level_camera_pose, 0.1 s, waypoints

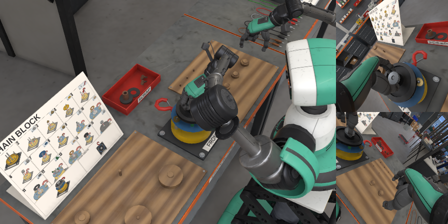R 331 944 1103, -1 100 0, -97 -1 24, 47, tips 15 4 124, 15 89 126, 7 43 74, -10 40 66, -21 39 59. L 90 1007 868, 0 100 0, 89 0 45, 36, tips 15 -20 125, 24 -70 126, 6 -71 126, -10 -40 66, -22 -39 60. Base. Camera 2048, 0 77 63, 100 0 0
R583736526499600500403499524047t500500500i500500500m500500500r500500500l500500500 L523752467500600500589500545036t500500500i500500500m500500500r500500500l500500500 B500500500

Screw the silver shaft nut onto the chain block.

Rt500499500 L523752467500600500589500545019t501481496i499507499m500507498r500500497l501500498
